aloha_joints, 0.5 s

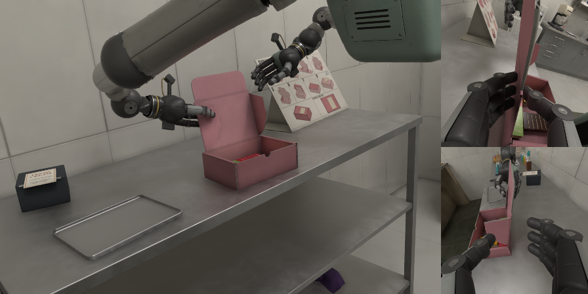R joints 65 55 -73 83 -49 41 133, 593 -160 1025, 5 90 -44, 99 -9 -7, 49, tips 0 -39 145, 23 28 147, 0 28 146, -23 28 147. L joints 60 34 -67 59 -66 46 121, 594 73 969, -12 -94 -33, -96 3 26, 3, tips 0 17 144, 23 -4 146, 0 -4 147, -23 -4 146. Torso joints 793. Base. Camera -317 743 1214, 76 -59 -29, -63 -77 -10
[1.053, 0.588, -1.164, 1.031, -1.158, 0.797, 2.108, 0.03, 0.000, 0.017, 0.144, 0.023, -0.004, 0.146, 0.000, -0.004, 0.147, -0.023, -0.004, 0.146, 1.139, 0.954, -1.270, 1.452, -0.857, 0.724, 2.330, 0.39, 0.000, -0.039, 0.145, 0.023, 0.028, 0.147, 0.000, 0.028, 0.146, -0.023, 0.028, 0.147, 0.793, 0.000, 0.000, 0.000]

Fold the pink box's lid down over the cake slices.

[1.054, 0.588, -1.165, 1.031, -1.158, 0.796, 2.110, 0.00, 0.000, 0.005, 0.139, 0.023, 0.001, 0.144, 0.000, 0.005, 0.143, -0.023, 0.006, 0.141, 1.395, 0.879, -1.269, 1.732, -0.908, 0.164, 2.351, 0.69, 0.000, -0.058, 0.145, 0.023, 0.047, 0.147, 0.000, 0.046, 0.146, -0.023, 0.047, 0.147, 0.792, 0.000, 0.000, 0.000]
